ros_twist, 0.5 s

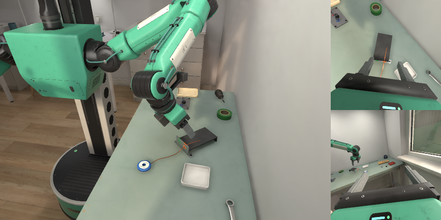R 514 -82 258, 40 92 -7, 92 -40 2, 110. L 343 583 112, -35 39 -85, 74 67 0, 70. Camera 874 627 521, -82 -16 -54, -18 98 -1

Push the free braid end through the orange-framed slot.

right_twist: {linear: {x: 0.000, y: -0.001, z: 0.000}, angular: {x: 0.00, y: 0.00, z: 0.00}}
right_gripper: {position: 0.110}
left_twist: {linear: {x: 0.010, y: -0.011, z: 0.011}, angular: {x: 0.05, y: 0.05, z: 0.00}}
left_gripper: {position: 0.070}
